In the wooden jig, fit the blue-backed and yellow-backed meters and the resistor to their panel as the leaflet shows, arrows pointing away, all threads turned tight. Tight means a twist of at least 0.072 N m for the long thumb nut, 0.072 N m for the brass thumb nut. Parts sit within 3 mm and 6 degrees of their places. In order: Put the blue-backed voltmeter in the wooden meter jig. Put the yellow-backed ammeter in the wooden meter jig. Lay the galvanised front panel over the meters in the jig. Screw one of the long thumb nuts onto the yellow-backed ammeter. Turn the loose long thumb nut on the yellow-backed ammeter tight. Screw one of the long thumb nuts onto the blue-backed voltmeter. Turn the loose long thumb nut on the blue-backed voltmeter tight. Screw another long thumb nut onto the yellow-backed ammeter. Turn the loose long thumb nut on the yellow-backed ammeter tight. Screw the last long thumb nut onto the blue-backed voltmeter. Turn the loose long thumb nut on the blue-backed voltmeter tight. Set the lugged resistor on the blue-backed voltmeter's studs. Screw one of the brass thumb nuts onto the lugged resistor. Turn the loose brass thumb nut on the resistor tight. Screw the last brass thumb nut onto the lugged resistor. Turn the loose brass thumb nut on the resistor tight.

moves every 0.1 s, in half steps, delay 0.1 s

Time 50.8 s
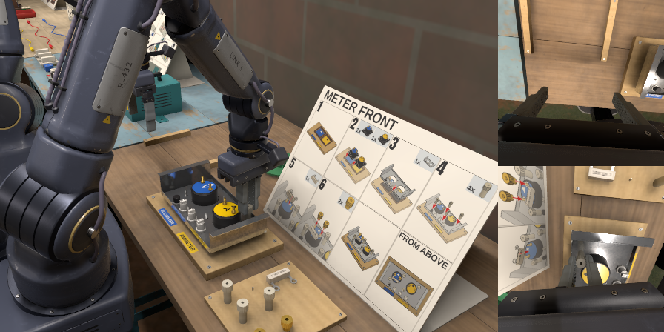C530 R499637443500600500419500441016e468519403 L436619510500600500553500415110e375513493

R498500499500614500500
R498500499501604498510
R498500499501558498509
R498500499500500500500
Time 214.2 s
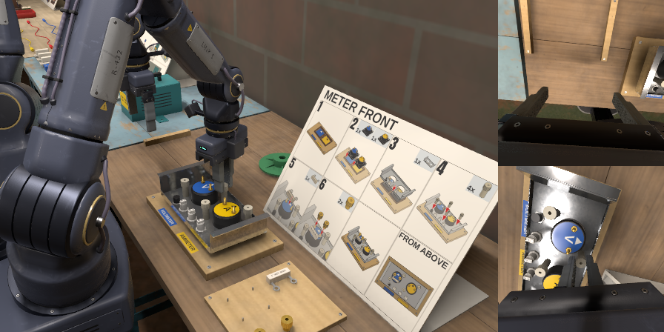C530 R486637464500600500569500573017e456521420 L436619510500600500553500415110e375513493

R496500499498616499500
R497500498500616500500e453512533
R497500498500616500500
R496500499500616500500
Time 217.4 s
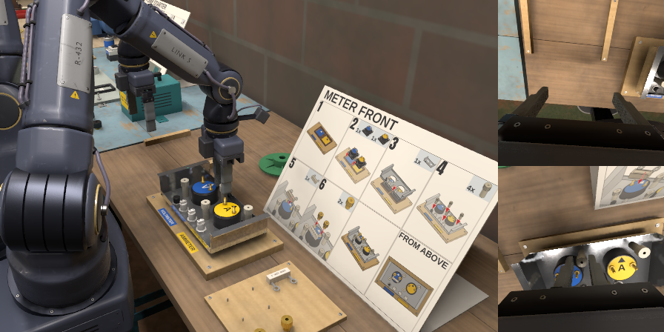C530 R486638464499600500554500416025e436527434 L436619510500600500553500415110e375513493

R499498497502388501500e543482473
R499498497503390499500
R498500496500388500500
R500500493500388500500
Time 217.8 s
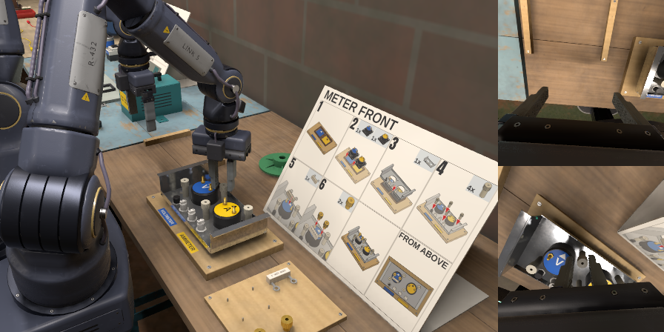C530 R486637465499600501598501481025e444523428 L436619510500600500553500415110e375513493

R501500496500388500500e543494474
R501500496500390500500
R499500497500388500500
R499500497502388501500e540498477
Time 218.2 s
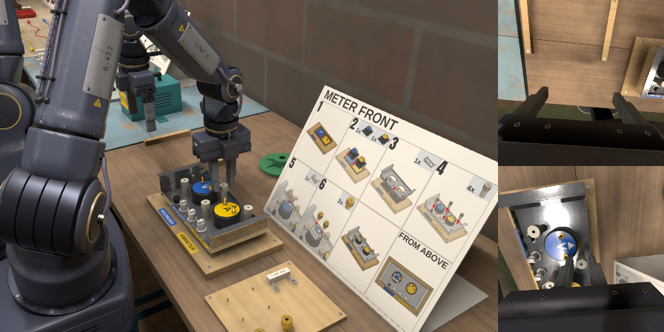C530 R486637465500600500582500557024e453522422 L436619510500600500553500415110e375513493

R499500497503388499500
R498498499503388499500
R499498497500388500500
R501498498500388500500e535504481
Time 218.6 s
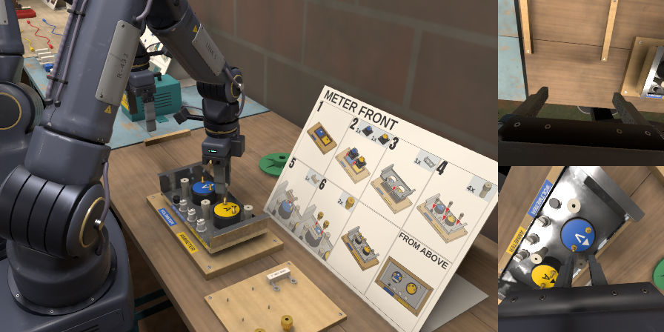C530 R486638464499600500515500599025e462522417 L436619510500600500553500415110e375513493

R498498499500388500500
R498500499502388501500
R499500497502394501475
R499500497503428499500
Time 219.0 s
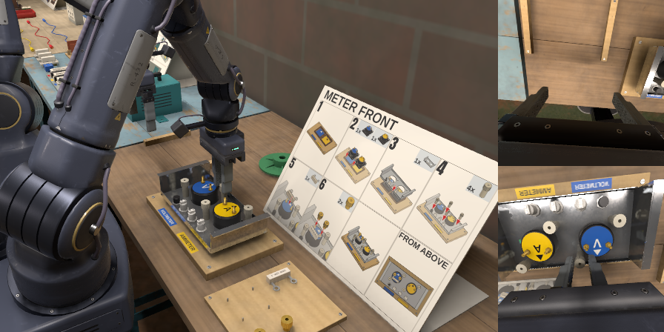C530 R486638465499600500432499573025e471523411 L436619510500600500553500415110e375513493

R498498499501466498500
hold
hold
hold
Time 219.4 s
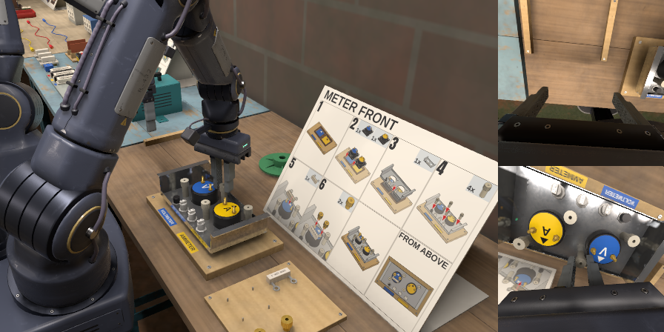C530 R486638464500600500417500555017e473524410 L436619510500600500553500415110e375513493

hold
hold
R497498501500546500500
R497500501500590500500
R497500501500610500500
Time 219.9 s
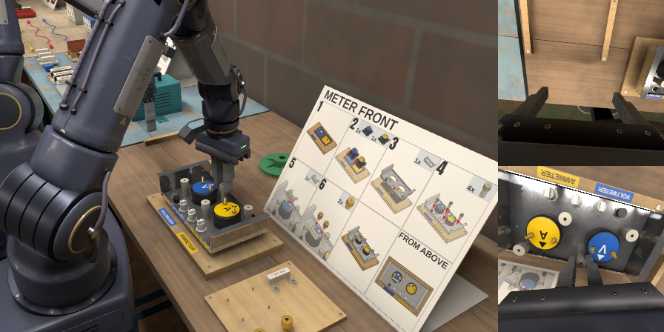C530 R486638464500600500436500577016e470523412 L436619510500600500553500415110e375513493

R497500501500614500500
R497500501500614500500e461494524
R496500499500616500500
R496500499500614500500
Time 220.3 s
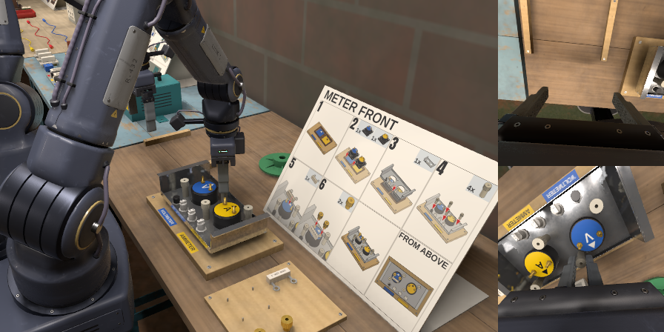C530 R486638464500600500502500600016e465522415 L436619510500600500553500415110e375513493

R496500499499614502500e459500528
R496500499499616502500
R496500499499614502500
R497500498500614500500
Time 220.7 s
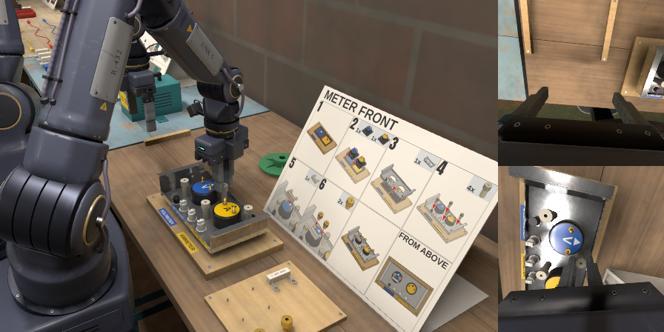C530 R486638464500600500573500568016e457521420 L436619510500600500553500415110e375513493

R496500499499612502500e454508531
R496500499499614502500
R496500499499614502500
R496500499499614502500
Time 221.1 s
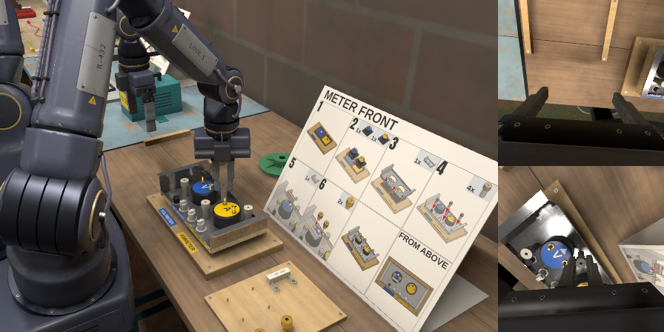C530 R486638464500600500600500495016e448523425 L436619510500600500553500415110e375513493

R496500499499610502500e456516533
R496500499499592502500
R496500499500568500500
R496500499500544500500
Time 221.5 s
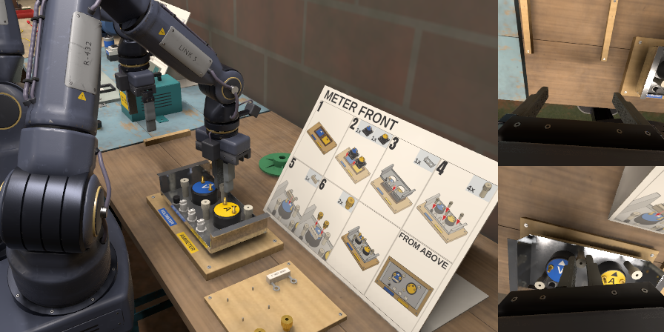C530 R486638464500600500573500432016e440525431 L436619510500600500553500415110e375513493

R496500499499528502500
R496500499499522502500
R496500499500520500500
R496500499500518500500
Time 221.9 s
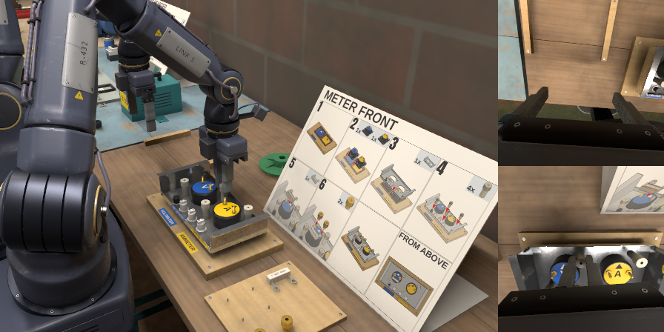C530 R486638464500600500558500418016e438526433 L436619510500600500553500415110e375513493

R496500499500518500500
R494500498499520502500
R496500499499520502500
R494500498499520502500
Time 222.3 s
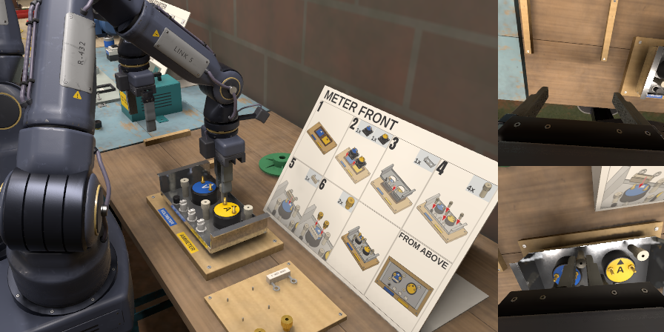C530 R486638464500600500545500411016e436527434 L436619510500600500553500415110e375513493

R498498499500498500500
hold
hold
hold
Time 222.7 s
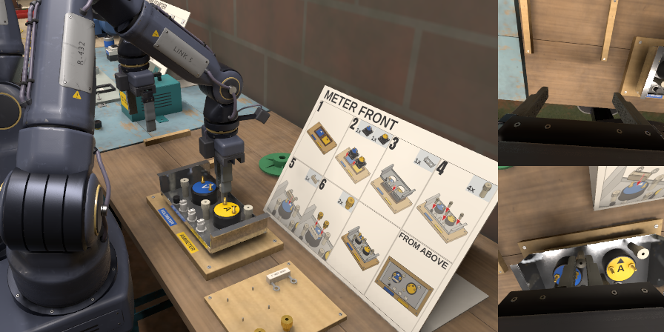C530 R486638464500600500546500411016e436527434 L436619510500600500553500415110e375513493

hold
R498498499500506500500
R498498499500514500500
R498498499500520500500
R498498499500520500500
R498498499500514500500
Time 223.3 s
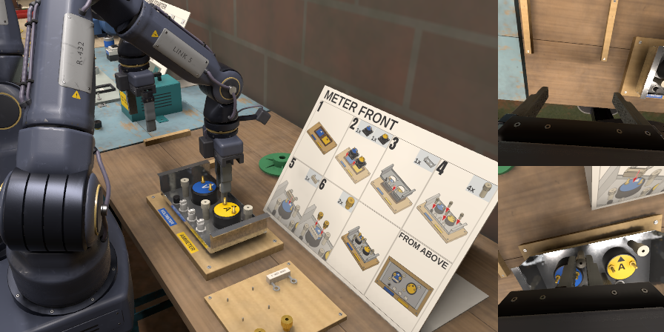C530 R486638464500600500539500408016e435528434 L436619510500600500553500415110e375513493

hold
hold
R498498499500502500510
hold
hold
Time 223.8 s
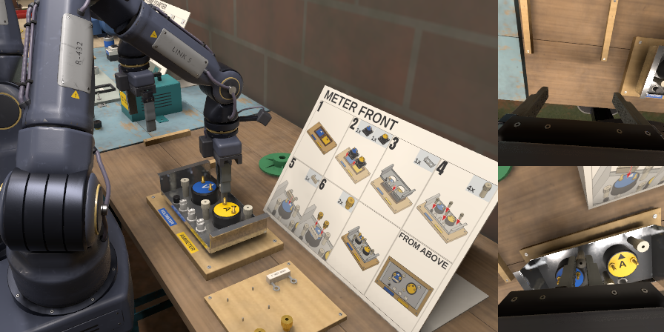C530 R486638464500600500533500406016e435528435 L436619510500600500553500415110e375513493

hold
hold
hold
R501498496
R501484496
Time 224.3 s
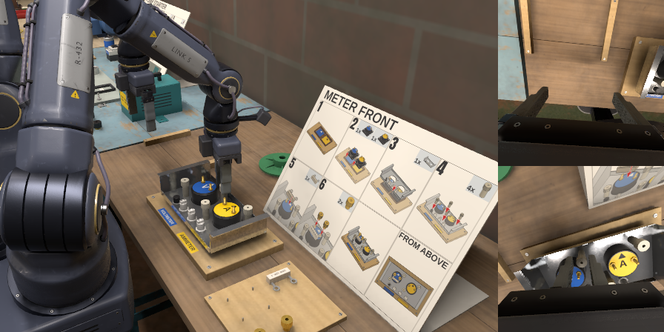C530 R486637465500600500533500406026e435528435 L436619510500600500553500415110e375513493

R502470494
R510456475500496500500
R522454450500494500503
R535468425500494500500e520470458
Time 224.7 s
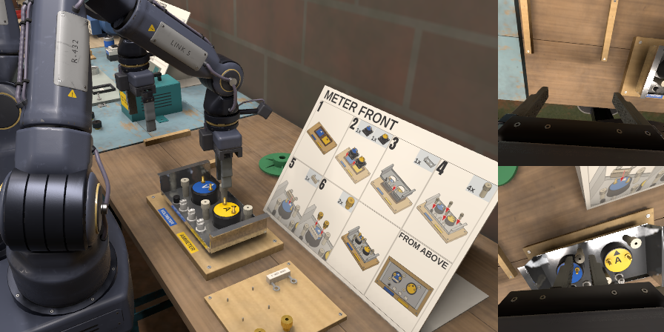C530 R488631461500600500535500406026e435523428 L436619510500600500553500415110e375513493

R544488409500492500500e532476461
R547500401500490500500e542478461
R547502401500490500500e546480459
R548500399500492500500e548482455
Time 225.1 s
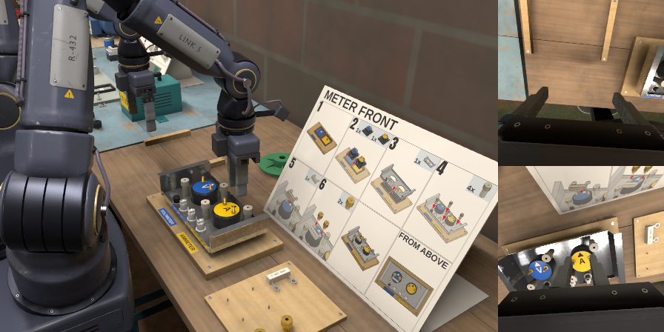C530 R495628446500600500539500408029e440520422 L436619510500600500553500415110e375513493

R548500399500492500500e546486454
R545502400500490500500e548490455
R544510404498490499500
R538530417498492499500
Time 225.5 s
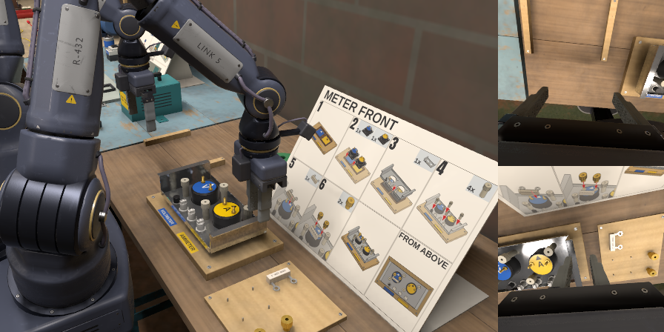C530 R505629425499600501545501411029e450516412 L436619510500600500553500415110e375513493

R531550434
R516550463500498500500
R507542483
R499520497
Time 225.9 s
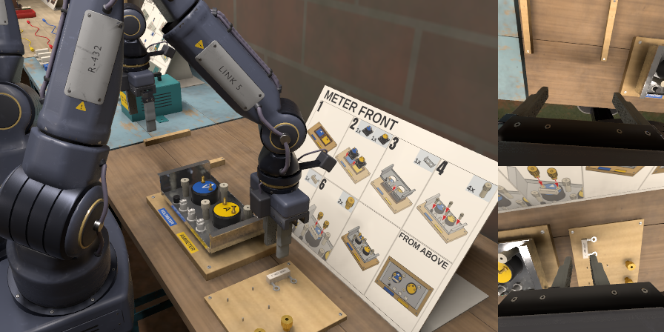C530 R512638411499600500549501413029e464519409 L436619510500600500553500415110e375513493

hold
hold
hold
R503510495501498498497
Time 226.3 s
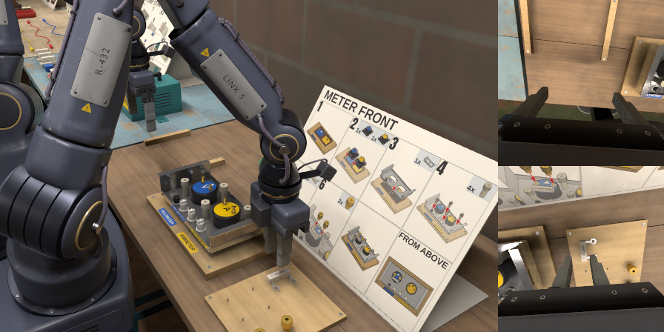C530 R512640411500600500549500413029e464519410 L436619510500600500553500415110e375513493

R504522491
R503538492
R499544497
R498536499
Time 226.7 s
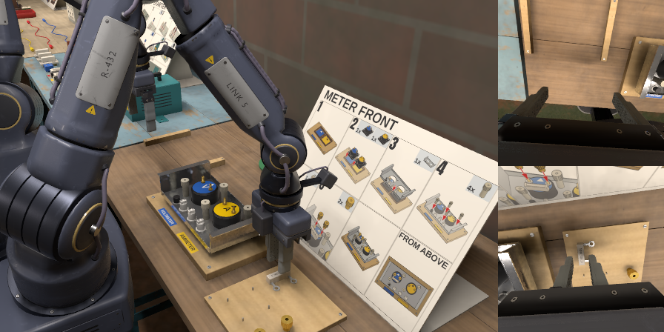C530 R513645410500600501550500413026e468521410 L436619510500600500553500415110e375513493

R498522499
R500508500500500500500
hold
hold
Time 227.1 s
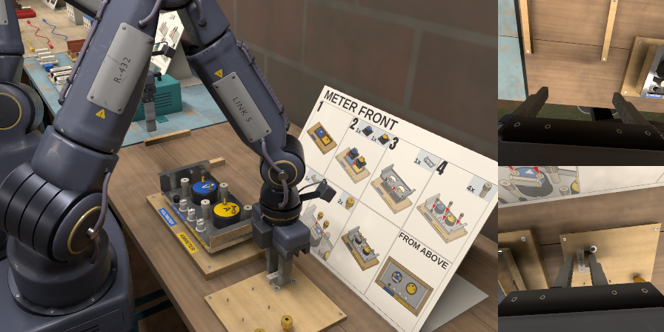C530 R513650410500600500550500413026e473524411 L436619510500600500553500415110e375513493

R499498497500500500474
hold
R498500499
R498500499
